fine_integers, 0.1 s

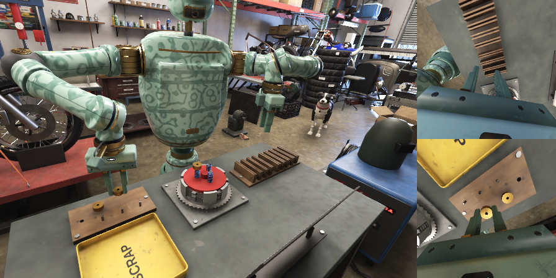R 452 -321 924, 2 1 -100, -13 -99 -1, 24. L 416 170 1041, -1 1 -100, 95 -31 -1, 34. Base. Camera 951 -299 1304, -81 39 -43, 40 91 6
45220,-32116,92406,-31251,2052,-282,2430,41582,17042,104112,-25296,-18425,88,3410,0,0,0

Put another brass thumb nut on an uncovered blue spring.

45918,-29523,94958,-31399,4,-134,28,41619,17097,104073,-25296,-18426,90,3409,15,6,3
